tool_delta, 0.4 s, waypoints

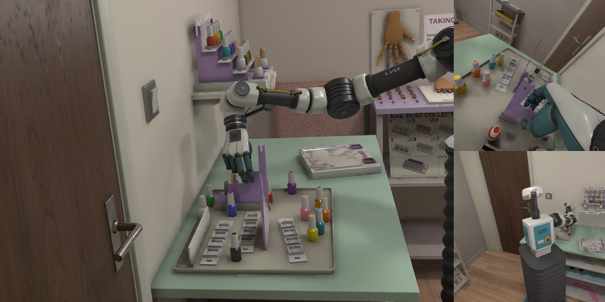R 16 583 1529, 17 98 -3, -17 0 -99, 22, tips 15 28 124, 24 65 125, 6 65 125, -10 40 66, -21 39 60. Base. Camera 691, -3 31 95, 100 8 0

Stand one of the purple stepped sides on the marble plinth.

R500500502501500500501t500500500i500500500m500500500r500500500l500500500 B500500500
